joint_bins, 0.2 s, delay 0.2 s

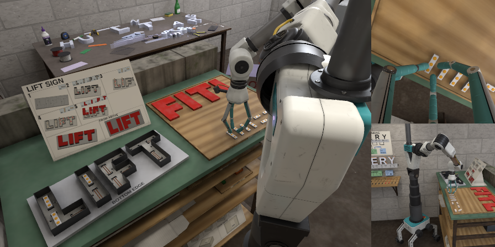R joints 46 121 -90 129 -98 47 -40, 142 -470 902, 0 0 -100, -62 -78 0, 22, tips 0 -17 200, 15 9 200, -15 9 199. Torso joints 434. Base. Camera 98 352 1549, 23 -76 -60, -96 -27 -3

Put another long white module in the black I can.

128 127 127 127 127 127 129 32 128 128 128 128 128 128 128 128 128 128 128 128 128
